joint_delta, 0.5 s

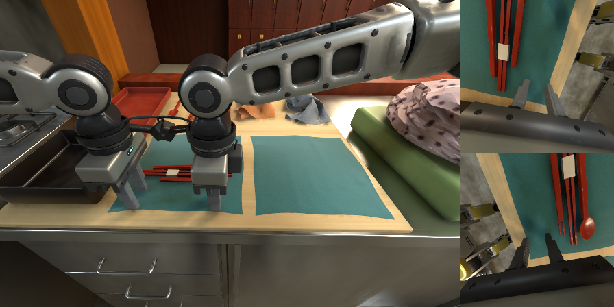R joints 113 10 -105 103 110 -75 0, 355 27 19, 0 0 -100, 100 -3 0, 32. L joints 118 49 -114 123 105 -79 -23, 360 179 18, 0 0 -100, -100 3 0, 32. Torso joints 374. Base. Head 0 40. Camera 125 0 315, 77 0 -64, 0 -100 0

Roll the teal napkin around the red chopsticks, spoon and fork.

R493498494502491507504495 L491500496502489508503495 B500500500
